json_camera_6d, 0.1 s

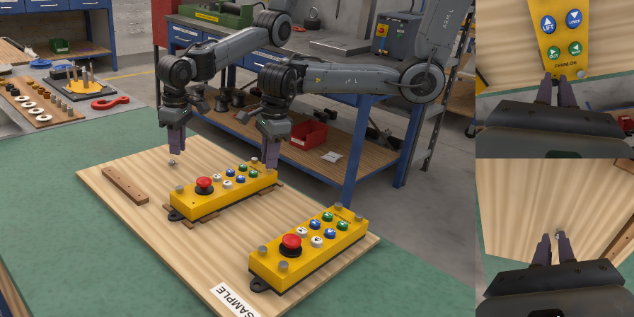R -162 -29 1098, -3 89 46, -34 42 -84, 18. L 79 6 1022, -5 88 47, -35 -46 82, 16. Base. Camera 565, 5 -88 -47
{"right": {"position": [-0.162, -0.029, 1.098], "rotation": [0.939, 0.186, -0.289, -0.342, 0.422, -0.840], "gripper": 0.018}, "left": {"position": [0.079, 0.006, 1.022], "rotation": [-0.935, 0.125, -0.331, -0.350, -0.455, 0.819], "gripper": 0.016}, "base": [0.000, 0.000, 0.000]}

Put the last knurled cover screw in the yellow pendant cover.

{"right": {"position": [-0.158, -0.014, 1.097], "rotation": [0.938, 0.187, -0.290, -0.344, 0.421, -0.839], "gripper": 0.018}, "left": {"position": [0.079, 0.010, 1.023], "rotation": [-0.935, 0.125, -0.331, -0.351, -0.455, 0.819], "gripper": 0.000}, "base": [0.000, 0.000, 0.000]}
